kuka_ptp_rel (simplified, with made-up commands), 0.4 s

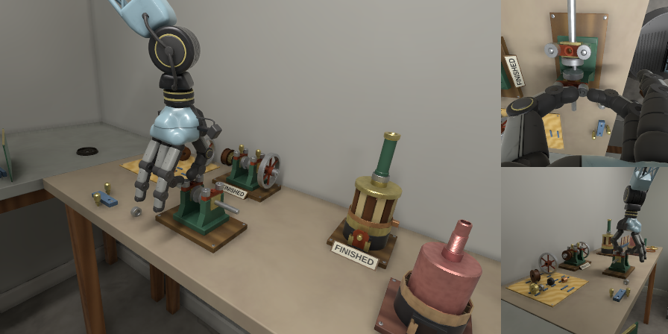R joints -35 38 -57 130 59 38 126, 558 -110 977, 9 -1 -100, -97 21 -9, 12, tips 0 -21 159, 30 95 176, 0 14 160, -30 96 176. Torso joints 567. Base. Camera 68 -464 1253, 87 35 -36, 40 -91 9

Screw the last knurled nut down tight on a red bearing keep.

PTP_REL {A1 -3.47, A2 2.85, A3 -3.67, A4 -0.11, A5 1.62, A6 1.75, A7 17.07}
GRIP(0.0)
